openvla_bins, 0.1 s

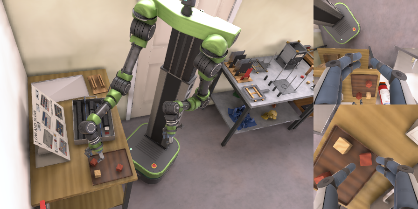R -381 325 1512, -24 73 64, -86 -47 22, 47, tips 0 -33 145, 12 32 147, -12 32 146. L 63 215 1530, -16 64 75, 26 76 -59, 21, tips 0 20 146, 12 -18 146, -12 -19 147. Base. Camera 1484, 16 -64 -76

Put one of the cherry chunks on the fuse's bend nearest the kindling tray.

127 133 133 128 128 128 97 128 128 128 128 128 128 128 128 128 128 128 128 128 128 128 42 128 128 128 128 128 128 128 128 128 128 128 128
